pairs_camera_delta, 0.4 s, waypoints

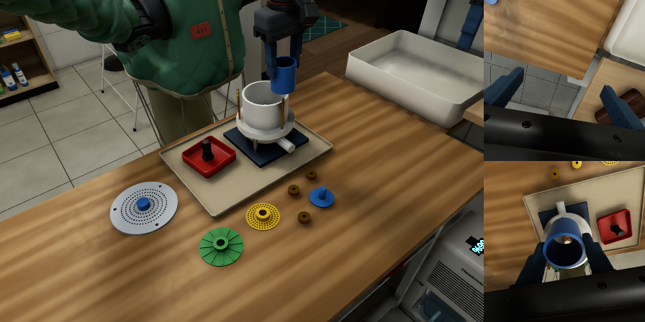R 84 -191 719, 6 72 69, -80 44 -40, 50. L 421 -231 627, 5 72 69, 74 -49 46, 110. Camera 604, -5 -73 -69

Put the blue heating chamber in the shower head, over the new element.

R: position x=-33 y=-33 z=+50 rotation rx=+0.3 ry=-0.2 rz=+0.2 grip=-8 | L: position x=+0 y=+0 z=+0
